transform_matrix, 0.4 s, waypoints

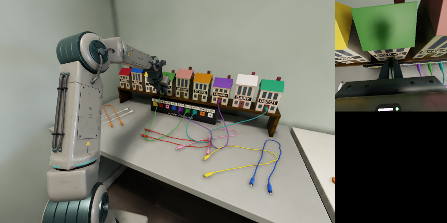R 723 -51 159, 63 -15 -76, -23 -97 -1, 10. Base. Camera -113 -253 430, 88 19 -43, 21 -98 1
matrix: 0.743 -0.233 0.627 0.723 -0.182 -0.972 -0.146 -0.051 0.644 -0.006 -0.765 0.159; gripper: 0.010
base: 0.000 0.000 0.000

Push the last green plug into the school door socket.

matrix: 0.749 -0.233 0.620 0.723 -0.179 -0.972 -0.150 -0.050 0.638 0.002 -0.770 0.159; gripper: 0.024
